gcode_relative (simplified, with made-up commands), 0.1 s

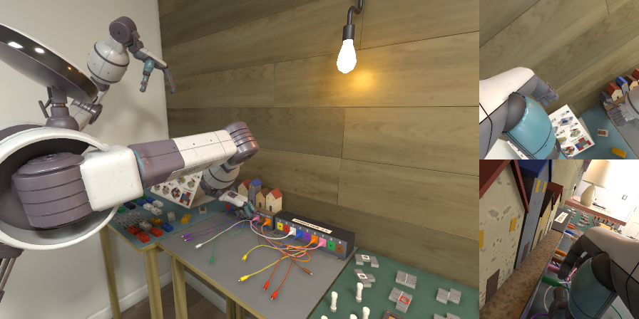R 783 -58 33, 27 -26 -93, 2 -96 28, 4, tips 24 40 133, 26 76 135, 9 54 92. L 544 251 647, 0 0 -100, -100 0 0, 119, tips 21 14 152, 30 -130 154, 6 -130 154. Base. Camera -18 -770 570, 71 67 -22, 69 -73 -2

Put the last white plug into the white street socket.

T1 G91 G1 X-2.5 Y0.0 Z1.5 A0.0 B0.0 C0.0 S7.1
T1 M100 (thumb) -0.1 -1.2 0.0
T1 M100 (index) 0.1 0.9 -0.1
